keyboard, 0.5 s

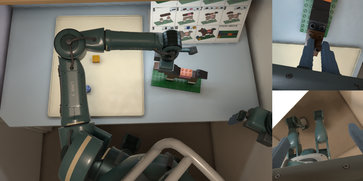R 318 652 68, 0 100 0, 89 0 -45, 110. L 110 869 344, 1 100 1, -15 1 -99, 14. Base. Camera 1028, 0 96 27, 100 0 0

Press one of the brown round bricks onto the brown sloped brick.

L> a1 r4 z15
